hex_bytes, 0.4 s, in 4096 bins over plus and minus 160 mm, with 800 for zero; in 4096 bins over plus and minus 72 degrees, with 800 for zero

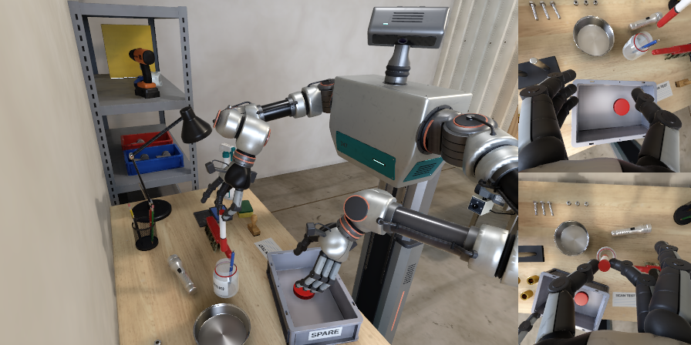R -87 467 712, -34 91 -22, -54 0 84, 12, tips 0 -16 145, 23 78 145, 0 14 146, -23 78 145. L 122 534 578, -57 82 9, -11 -19 98, 83, tips 0 51 145, 23 -49 147, 0 -50 147, -23 -49 147. Base. Camera 757, 1 43 90, 100 -3 0

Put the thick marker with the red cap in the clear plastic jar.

7347FB9DB800800800FFC800800800800800800800800800800800800800800800800800800563800800800800800800800800800800800800800800800
